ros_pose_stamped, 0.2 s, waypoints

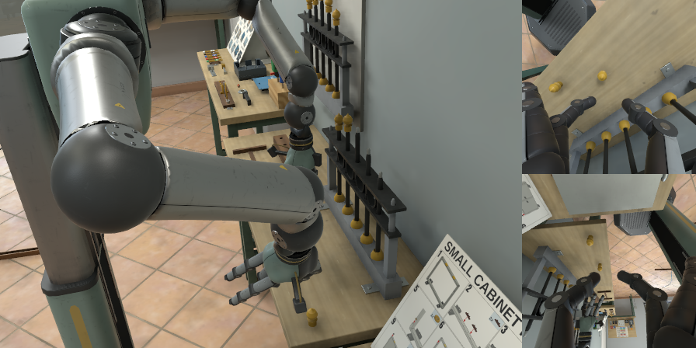R 319 -299 998, 1 51 -86, -100 1 -1, 24, tips 0 -22 145, 23 102 129, 0 20 147, -23 103 129. L 462 99 923, 0 0 -100, 71 71 0, 38, tips 0 29 145, 23 -101 131, 0 -27 147, -23 -100 131. Base. Camera 178 -1009 1618, 14 87 -48, 98 -20 -8
right_pose: {position: {x: 0.3195, y: -0.2987, z: 0.9977}, orientation: {x: -0.680, y: 0.685, z: 0.182, w: 0.188}}
right_gripper: {position: 0.0243}
right_thumb: {thumb_x: 0.0000, thumb_y: -0.0221, thumb_z: 0.1447}
right_index: {index_x: 0.0230, index_y: 0.1024, index_z: 0.1290}
right_middle: {middle_x: 0.0000, middle_y: 0.0200, middle_z: 0.1468}
right_ring: {ring_x: -0.0230, ring_y: 0.1028, ring_z: 0.1289}
left_pose: {position: {x: 0.4615, y: 0.0994, z: 0.9234}, orientation: {x: 0.383, y: 0.924, z: 0.002, w: 0.000}}
left_gripper: {position: 0.0377}
left_thumb: {thumb_x: 0.0000, thumb_y: 0.0285, thumb_z: 0.1452}
left_index: {index_x: 0.0230, index_y: -0.1007, index_z: 0.1310}
left_middle: {middle_x: 0.0000, middle_y: -0.0269, middle_z: 0.1467}
left_ring: {ring_x: -0.0230, ring_y: -0.1000, ring_z: 0.1315}
base: {forward: 0.0000, left: 0.0000, turn_left: 0.000}

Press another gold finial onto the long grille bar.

right_pose: {position: {x: 0.3193, y: -0.2986, z: 0.9975}, orientation: {x: -0.680, y: 0.685, z: 0.182, w: 0.188}}
right_gripper: {position: 0.0242}
right_thumb: {thumb_x: 0.0000, thumb_y: -0.0225, thumb_z: 0.1449}
right_middle: {middle_x: 0.0000, middle_y: 0.0192, middle_z: 0.1464}
left_pose: {position: {x: 0.4489, y: 0.0950, z: 0.8757}, orientation: {x: 0.383, y: 0.924, z: 0.001, w: 0.002}}
left_thumb: {thumb_x: 0.0000, thumb_y: 0.0288, thumb_z: 0.1450}
left_index: {index_x: 0.0230, index_y: -0.1028, index_z: 0.1289}
left_middle: {middle_x: 0.0000, middle_y: -0.0268, middle_z: 0.1468}
left_ring: {ring_x: -0.0230, ring_y: -0.1031, ring_z: 0.1285}
base: {forward: 0.0001, left: 0.0001, turn_left: 0.000}
